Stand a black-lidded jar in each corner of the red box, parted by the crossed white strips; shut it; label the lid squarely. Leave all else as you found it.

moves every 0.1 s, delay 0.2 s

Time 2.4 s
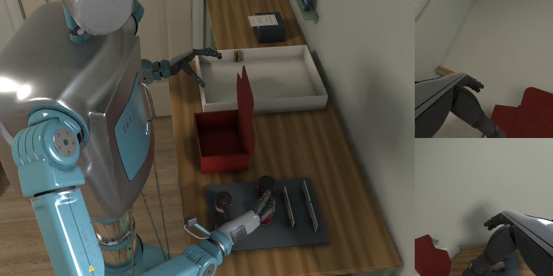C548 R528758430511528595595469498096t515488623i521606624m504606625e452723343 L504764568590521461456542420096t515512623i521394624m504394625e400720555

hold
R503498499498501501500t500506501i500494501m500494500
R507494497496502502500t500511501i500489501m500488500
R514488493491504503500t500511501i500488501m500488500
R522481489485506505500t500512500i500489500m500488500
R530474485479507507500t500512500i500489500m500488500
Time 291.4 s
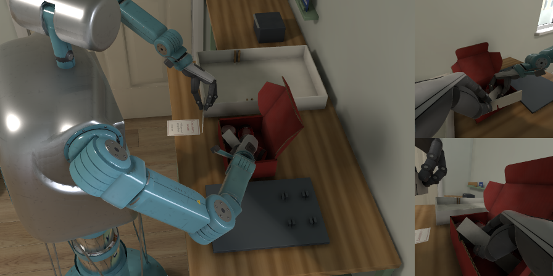C548 R527801513469578555568477570013t515533625i521561626m504561625e505744405 L500770529503586448400499493000t515460624i522448626m504446626e413705585

Rt500505500i500492499m500495500
Rt500505500m500495500
Rt500494499i500508499m500506499
Rt500492499i500511499m500509500
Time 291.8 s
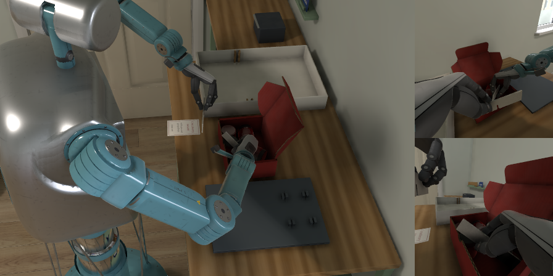C548 R527801513469578555568478570001t515538625i522553626m504555626e505744405 L500770529503586448400499493000t515460624i522448626m504446626e413705585

Rt500492499i500512499m500508500
Rt500497500i500504500m500503500
R500499501499500499500i500499500 Lt503489496
R499499501498499498500t500501500m500499500
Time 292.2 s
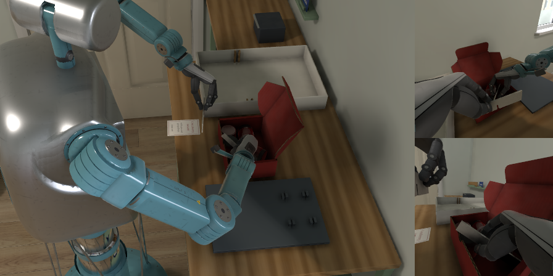C548 R527801513469578555568478570018t515531624i522564625m504563626e505744406 L500770529503586448400499493000t515460624i522448626m504446626e413705585

R498498502495498496500
R498497502491498493500
R498496503488498491500
R498496504487497491500
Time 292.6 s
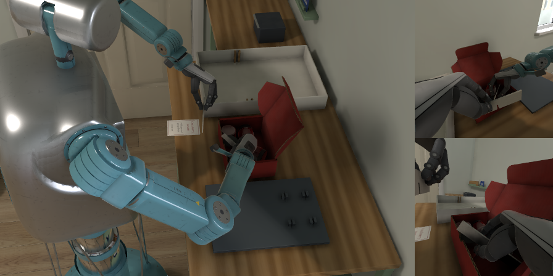C548 R526801513471582550566479572016t515531624i522562625m504562625e503746406 L500770529503586448400499493000t516460624i522448626m504446626e413705585

R498496504487497490500
R498496504487497490500
R497496503487497490500
R496496504487496490500
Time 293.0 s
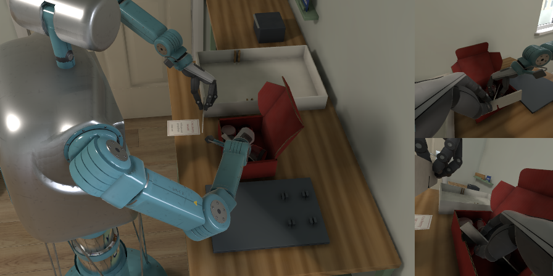C548 R526799514484594531560484579016t515531624i522562625m504562625e503746410 L500770529503586448400499493000t516460624i522448626m504446626e413705585

R496497504487496490500 Lm500505497
R497497504487497491500
R497497504487497491500
R497497504487497491500
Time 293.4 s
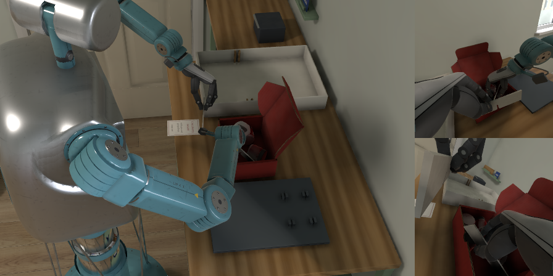C548 R525798515495599515554490584016t515531624i522562625m504562625e504744416 L500770529503586448400499493000t516460624i522448626m504446625e413705585

R497498503489498492500
R498498502492498494500
hold
hold
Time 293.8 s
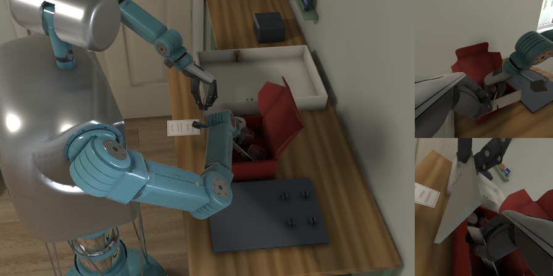C548 R524797516506600499551498586016t515531624i522562625m504562625e504741423 L500770529503586448400499493000t516460624i522448626m504446625e413705585

R500500500500500499500
hold
hold
hold
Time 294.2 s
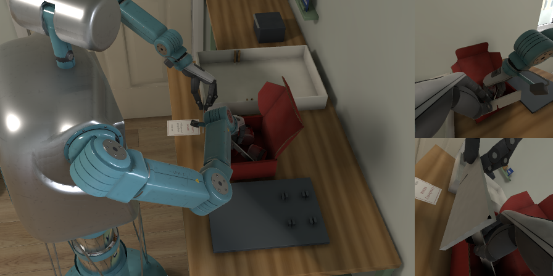C548 R524797516509600497550498587016t515531624i522562625m504562625e504741423 L500770529503586448400499493000t516460624i522448626m504446625e413705585

hold
R499500500
hold
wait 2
Rt500504500i500497501m500495500 L500500503
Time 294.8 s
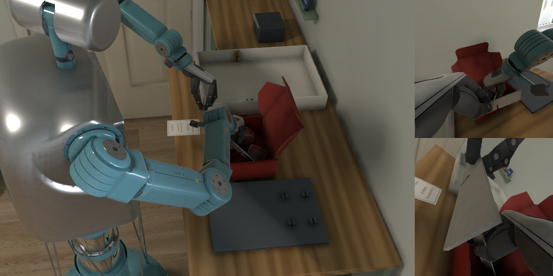C548 R524797516509600497550498587016t515531624i522562625m504562625e504741423 L500770529503586448400499493000t516460624i522448626m504446625e413705585

L499499507
Rt500504500i500496500m500494500 L498498513
Rt500504500i500494500m500494500 L497497518
Rt500504500i500494500m500494500 L497497523
Rt500504500i499494500m500495500 L497496526
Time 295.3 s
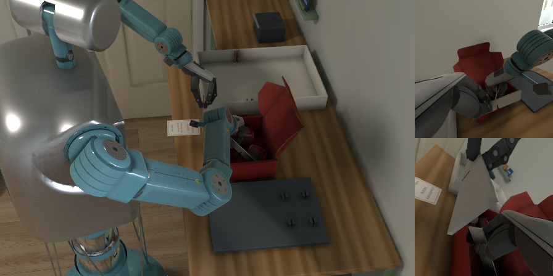C548 R524797516509600497550498587007t515536624i522558626m504556626e504741423 L499769533503586448400499492000t516460624i522448626m504446625e411703585

Rt500504500i499495499 L497496524
Rt500504498m500498498 L497497522
Rt501509496i500494497m501497497 L497499515
Rt501513494i499492496m501496497 L498499510
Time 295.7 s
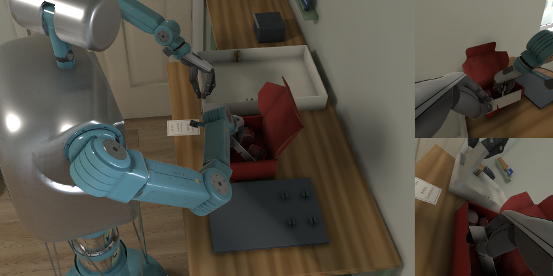C548 R524797516509600497550498587000t515538625i521553626m504552626e504741423 L498767543503585448400499493000t516460624i522448626m504446625e407702586

R499498500t501513495 L500499505
R499496500t501512496
R499492501
R499489501
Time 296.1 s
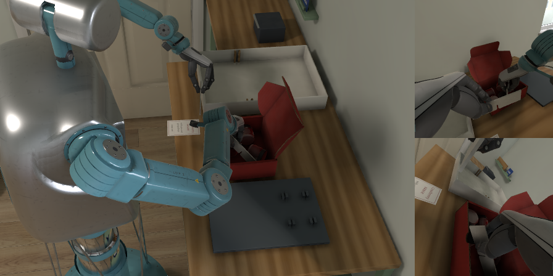C548 R524797516509600497550498587000t515539623i520553625m505552625e504741423 L497767547503586448400499492000t516460624i522448626m504446625e405702586

R498485500
R498482499
R498478496e509491497
R497475494
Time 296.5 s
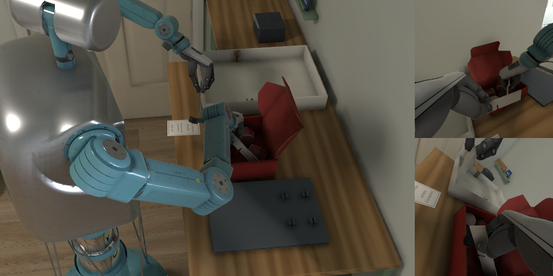C548 R523790516509600497550498587000t515539624i520553625m505552625e505740423 L497767546503586448400499493000t516460624i522448626m504446625e405702586

R496473491
R496473487499500501500
R497474486
R497478487
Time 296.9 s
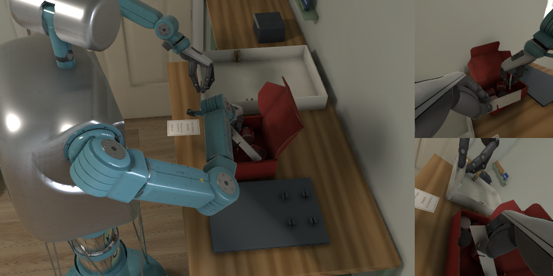C548 R522780512509600497550498587000t515539624i520553625m505552625e509736419 L497767546503586448400499493000t516460624i522448626m504446625e405702586

R497484490500500500500
R499490493
R500495497
hold
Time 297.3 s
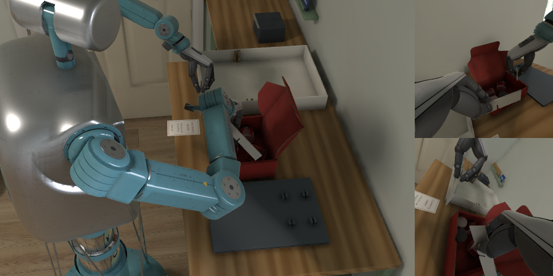C548 R521773508509600497550499587000t515539624i520553625m505552625e511735416 L497767546503586448400499493000t516460624i522448626m504446625e405702586

R500500500
hold
hold
R499497496502500501500
R499493491504500503500
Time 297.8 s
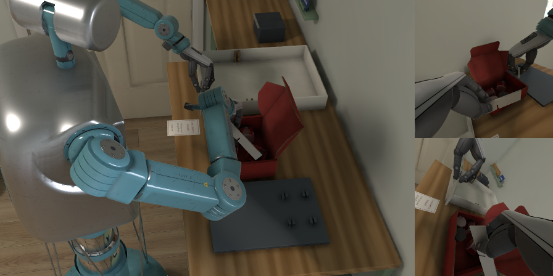C548 R521772507508600497550499587000t515539624i520553625m505552625e511734415 L497767546503586448400499493000t516460624i522448626m504446625e405702586

R499487482508501505500
R498482475512501508500
R498477467516502510500
R498474463518502511500 Lt501488496m501504498
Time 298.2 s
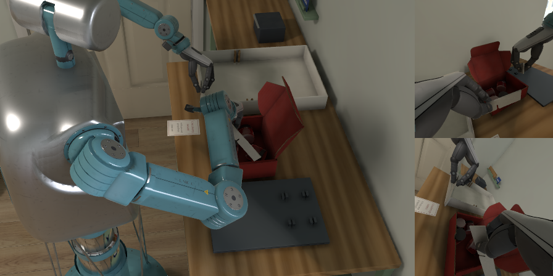C548 R520767501502600507551493586000t515539624i520553625m505552625e512736405 L497767547503586448400499493000t516460624i522448626m504446625e405702586

R498474463519502511500e493497440
R498478466519502512500
R500483470518502512500
R501488474518501512500 L500500500
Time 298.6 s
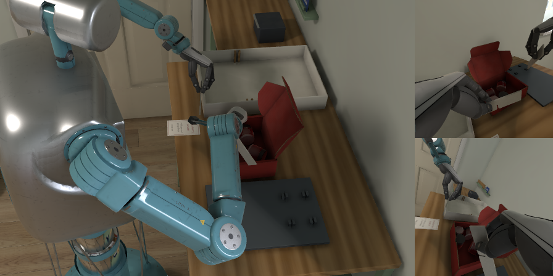C548 R519756486485592536556478580000t515539624i520553625m505552625e509735381 L497767546503586448400499493000t515460624i522448626m505446625e405702586

R502492477519501512500
R503495480519502512500
R503496481519502512500 L501498498500502499500
R502497482519501512500 L502495495500504499500
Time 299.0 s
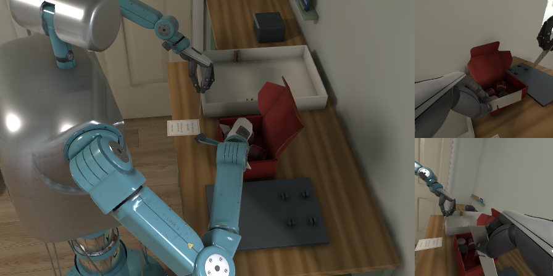C548 R519752478471575559563468571000t515539624i520553625m505552625e502733363 L497767546503586448400499493000t515460624i522448626m505446625e405702586

R502497483517501511500 L503490490500507498500
R504497485515502510500e486499485 L505486487500510497500
R503497486515502510500e473520492 L507482484500514495500
R502497484517502511500e461537499 L509477479500518494500
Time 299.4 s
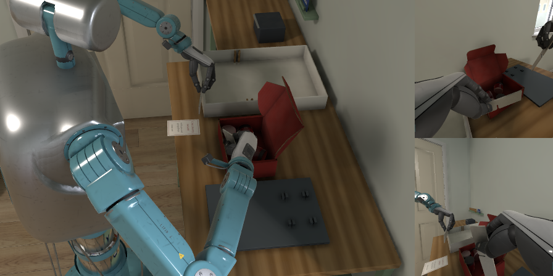C548 R520750472463557573569463563000t515539624i520553625m505552625e497729354 L498763543501585448400502502000t515460624i522448626m505446625e407702586

R501497483519502511500e455542505 L509473474500520493500
R502498485520502511500e456540512 L510471473500521493500
R501499489520502512500 L511471473500522493500
R500500494519502512500 L511473471500522493500
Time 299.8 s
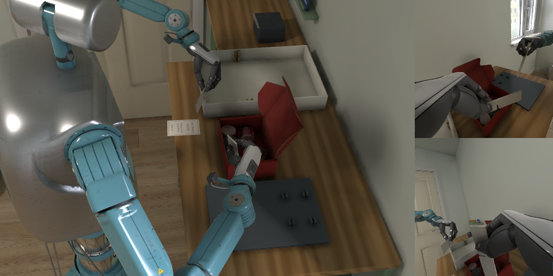C548 R521748466459531586576461551000t515539624i520553625m505552625e480744355 L502753533495586449405511529000t515460624i522448626m505446625e414702585

R500502498519502512500 L511475470500521493500e531499492
R499503502519502511500 L511478467500520493500e533498490
R498503504519502512500 L512482464500520494500e535500487
R498503505519502512500e472523539 L512486462500519494500e537502484
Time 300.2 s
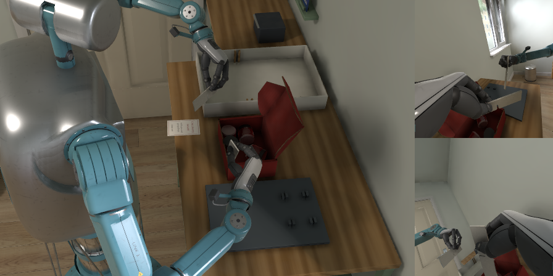C548 R521747465459499591585462538000t515539624i520553625m505552625e467757366 L506742521488587452420520556000t515460624i522448626m505446625e427702582

R498504505519502512500e471521543 L512488461500519494500t503489496e537502481
R498504506519502511500e472517545 L512489460500519494500e537502478
R497503506518502511500e477511541 L512489460500518494500e537501475
R497503506518502512500e481507536 L512489460499518494500e537500472
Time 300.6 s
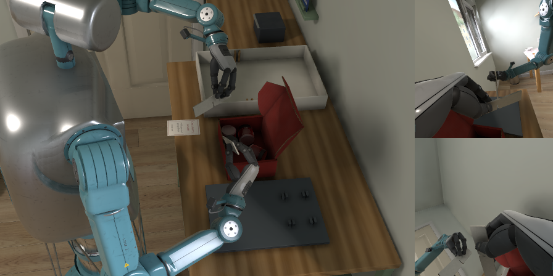C548 R520747467464468588591469526000t515539624i520553625m505552625e455765382 L511737505483589457440526576000t516460624i522448626m505446625e442703575

R497502506518501511500 L511490462500518494500
R498502506516501510500 L510491465500516494500
R499502504513501508500 L509492472500512495500
R498502503509501506500 L506495481500508497500
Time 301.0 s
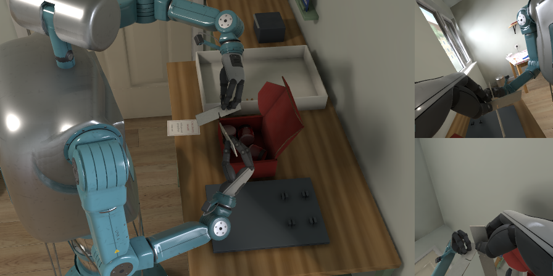C548 R519747469473442577596479517000t515539624i520553625m505552625e448767396 L516733490480590461463530588000t516460624i522448626m505446625e457703563

R498501502505501503500 L503497489500505498500
R500500501
hold
hold
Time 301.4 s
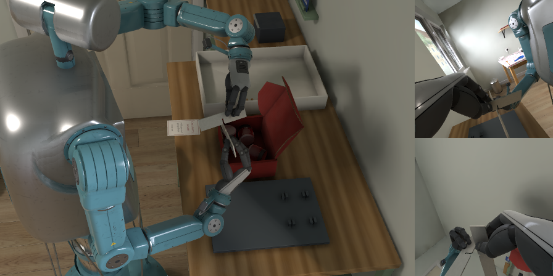C548 R519747469478434572597483514000t515539624i520553625m505552625e446767400 L518731484480591463472531591000t516460624i522448626m505446625e461702558

L500500500
hold
L500501500
L501502500
L502504499501500500500
L502506498
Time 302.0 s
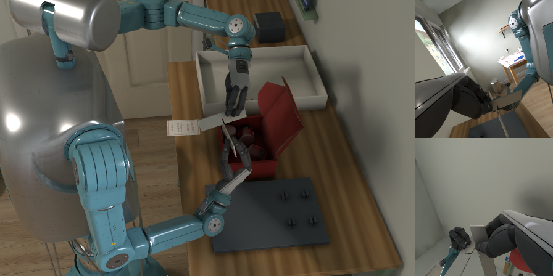C548 R519747469478434572597483514000t515539624i520553625m505552625e446767400 L518732484480591463472531591000t516460624i522448626m505446625e461702558

L502507498501500501500
L502507499
L502505499501499500500
L501504499
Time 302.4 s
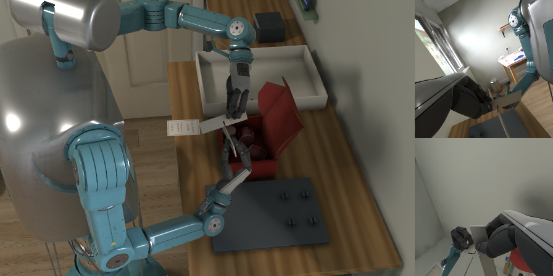C548 R519747469478434572597483514000t515539624i520553625m505552625e446767400 L519734484479591464472530591000t516460624i522448626m505446625e462703556

Rt500512496
hold
hold
hold
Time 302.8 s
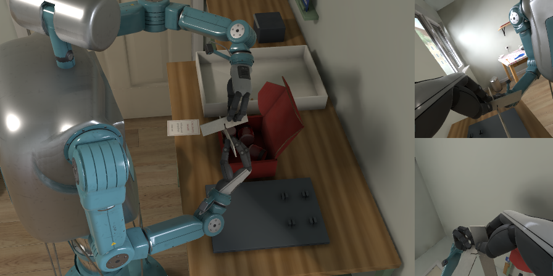C548 R519747469478434572597483514000t515539624i520553625m505552625e446767400 L519735483480591464471529591000t516460624i522448626m505446625e462704556

L501501500
L501503500
L501505499
L502506499
L502506498
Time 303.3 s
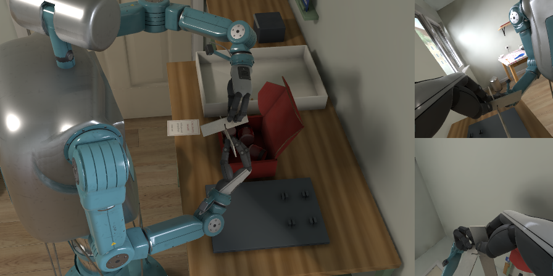C548 R519747469478434572597483514000t515539624i520553625m505552625e446767400 L519736483480591464471529591000t516460624i522448626m505446625e462704556

L502506498
L501506498
L501506499
L501506499e503499498
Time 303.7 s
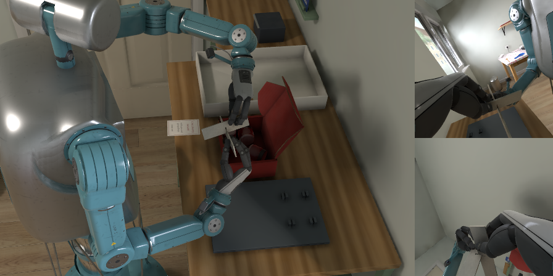C548 R519747469478434572597483514000t515539624i520553625m505552625e446767400 L520739483480591464471529591000t516460624i522448626m505446625e463706555

L501505499
L501502499500500500500
L501501500
hold
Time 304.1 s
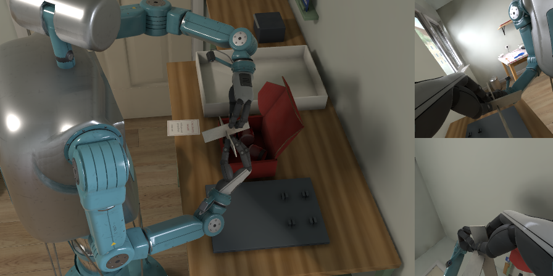C548 R519747469478434572597483514000t515539624i520553625m505552625e446767400 L521741482479591464471529591000t516460624i522448626m505446625e463706554

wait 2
L500501500
L500502499
L501504499
L501505499
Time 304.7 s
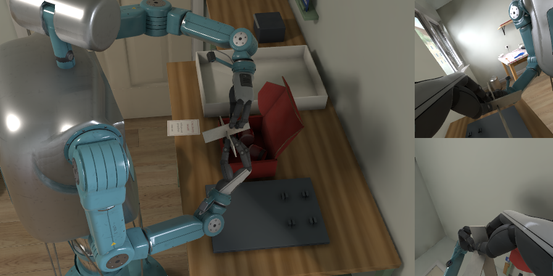C548 R519747469478434572597483514000t515539624i520553625m505552625e446767400 L521741482479591465471529591000t516460624i522448626m505446625e463706554

L502506499
L502506499
L501507499
L501506499
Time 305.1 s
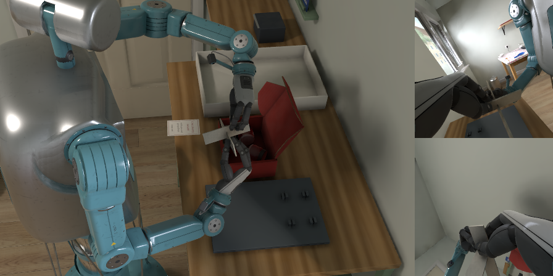C548 R519747469478434572597483514000t515539624i520553625m505552625e446767400 L521743482479591464471529591000t516460624i522448626m505446625e464707553

L501505499
L501503499
hold
hold
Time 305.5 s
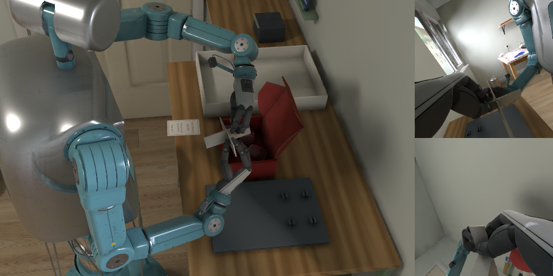C548 R519747469478434572597483514000t515539624i520553625m505552625e446767400 L522745481479591464471529591000t516460624i522448626m505446625e464708552

hold
Lt501494498i499506498m500502499
L500499500t501500500i500501500m500501500
Lt500501500i500499500m500499500
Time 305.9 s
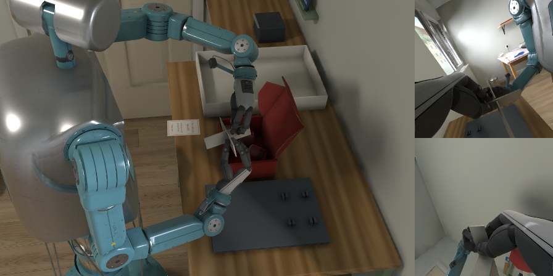C548 R519747469478434572597483514000t515539624i520553625m505552625e446767400 L522746481479591465471529591000t516460624i522447626m505446625e464708552

Lt500502500i500499500m500498500
Lt500502500i500498500m500497500
Lt500502500i500497500m500497500
Lt500508500i500486500m500492500
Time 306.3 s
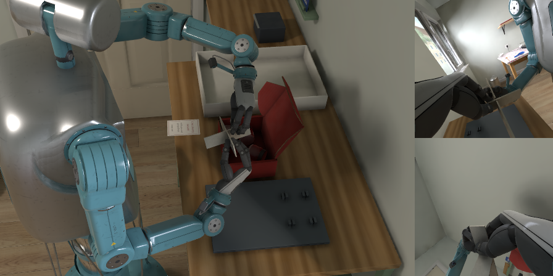C548 R519747469478434572597483514000t515539624i520553625m505552625e446767400 L522745481479591465471529591003t516463624i522445626m505444625e464708552

Lt500510500i499487499m500490500
L499499501t499508500i499491499
L499497501
L498493502500499501500
